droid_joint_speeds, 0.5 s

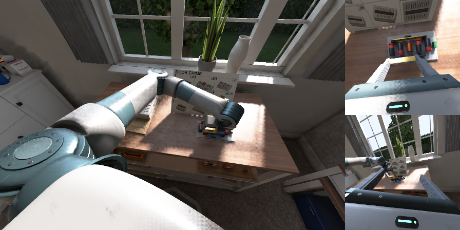R joints -36 25 76 131 -50 77 -26, 280 -446 314, 77 63 -7, 56 -73 -38, 128. L joints 77 16 -94 113 -122 99 120, 550 24 90, 32 15 -93, 39 -92 -1, 89. Torso joints 690. Base. Head 30 50. Camera 120 36 652, 56 32 -76, 49 -87 0

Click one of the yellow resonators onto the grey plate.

[0.00, 0.00, 0.00, 0.00, 0.00, 0.00, 0.00, 0.00, -0.01, -0.08, 0.00, -0.09, -0.01, -0.01, -0.03, 0.39, 0.000, 0.000, 0.000, 0.000, 0.00, 0.00]
